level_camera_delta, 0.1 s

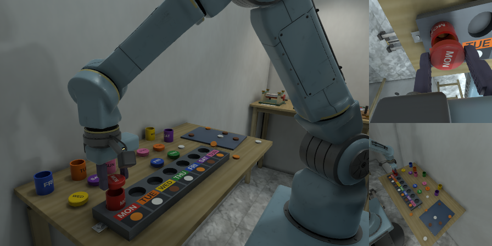R -153 253 416, 0 100 0, 57 0 82, 42. Base. Camera 343, 1 28 96, 100 -3 0

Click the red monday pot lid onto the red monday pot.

R499516500500500500491
